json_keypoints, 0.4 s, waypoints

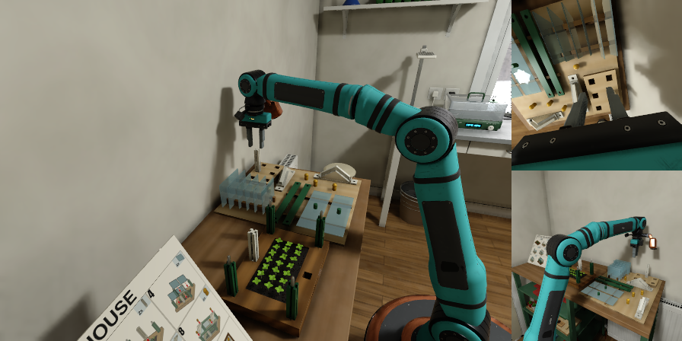R 773 -247 195, 0 0 -100, 100 -9 0, 35. Camera 423 697 620, 31 -83 -47, -94 -33 -4
{"arm": {"points": [772.8, -247.0, 315.1, 745.4, -244.0, 195.1, 800.5, -249.0, 195.1]}}

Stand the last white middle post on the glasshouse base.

{"arm": {"points": [802.0, -337.3, 300.8, 774.8, -335.0, 180.7, 829.9, -340.0, 180.9]}}
